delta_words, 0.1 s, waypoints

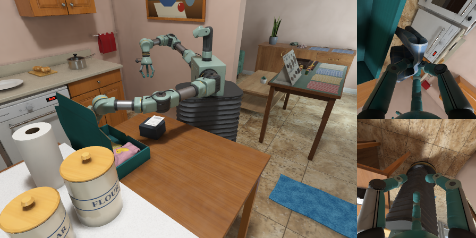R -256 530 1636, 2 98 -17, 80 9 59, 45, tips 0 -31 146, 26 15 147, -26 16 146. L -515 575 1011, -62 62 49, -78 -40 -48, 1, tips 0 8 147, 8 -5 148, -7 -4 147. Base. Camera 710, -1 50 87, 100 1 0

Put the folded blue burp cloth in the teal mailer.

R left 1 close 1t500500500i500500500m500500500 L right 18 down 14 near 17 tipaway 0 open 44t500469477i462521464m537521463 B500500500
